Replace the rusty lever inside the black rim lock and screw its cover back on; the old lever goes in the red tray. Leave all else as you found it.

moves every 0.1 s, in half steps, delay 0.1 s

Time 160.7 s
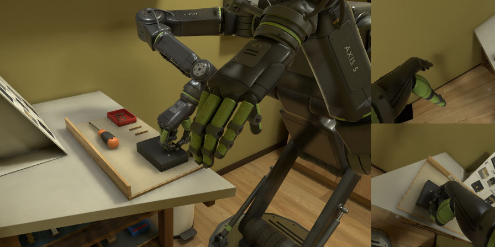C526 R495609429500600500414500449000t518537605i519555608m507543568r490541560l478541555e471538501 L516551343500600499579500561096t515512623i521394624m504394625r487393622l472396602e581562359

R505500503501578499500t501508496i502492495m500501498r500501498e520512426
R507500502501578499500t501509496i502491495m500501498r500501498l500501498e523476418
R506500500501560501500m500501498e519466435
R504500499501532501500e512474462
Rt502505498i498495497
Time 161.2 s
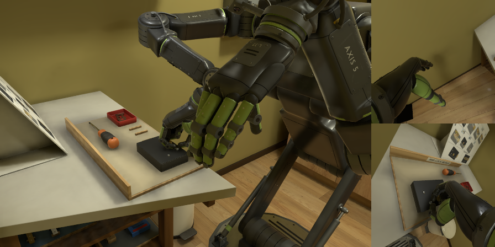C526 R496609430500600499401500515000t517537606i523555608m507545564r490543557l478541552e476537483 L516551343500600499579500561096t515512623i521394624m504394625r487393622l472396602e581562359

R501500499500500500500t501500500i498500500m500499501r500500501l500499501
R501500499500476500500t502497500i499502500
R499500499500440500500t501495500i500505500l500500501
R497500500500414500500t500496500i500504500
R497498500497408500500t500499500i500504500m500500501r500499501l500500501e482462567
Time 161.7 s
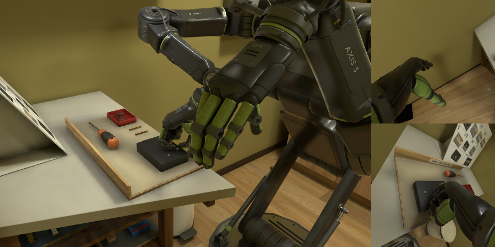C526 R496610429500600500400500497001t517534606i521557608m507544565r490543558l478541553e475533485 L516551343500600500579500561096t515512623i521394624m504394625r487393622l472396602e581562359

R499498501497406500500i498502500m500499505r500498503l501498503
R497496500499406501500m500500506r500498504l500499503
R499498499500406500500m499500506r500498504l500500503e489492590
R499498499499406499500i498500500m499500504r500499503l500500503e493506592
R499496499497408500500t500500501m500500503
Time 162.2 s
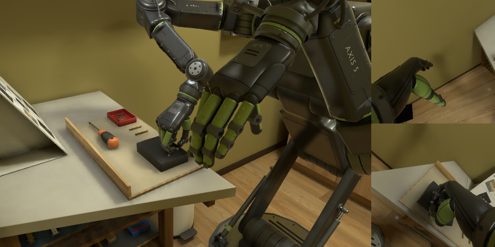C526 R495610429500600501439501421004t517533606i519561608m507544571r490540562l478540556e471526505 L516551343500600500579500561096t515512623i521394624m504394625r487393622l472396602e581562359

R503496497497406500500r500500502
R502496496497428500500l501500501
R499494496496466498500m500500501r500500502l501500501
R500496497
R500498500500500500500l500500501
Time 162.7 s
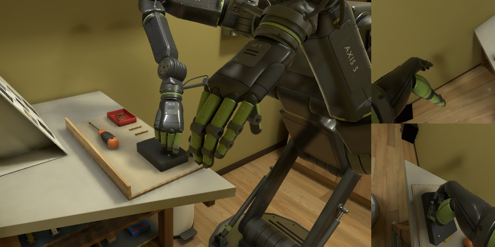C526 R495610428500600500503500400004t517533607i518561608m507544574r490540565l479540559e472517512 L516551343500600499579500561096t515512623i521394624m504394625r487393622l472396602e581562359

Rt500505500i501495500
hold
Ri501495500e498508504
Rt500497500i500495500
Rt500498499i500499499
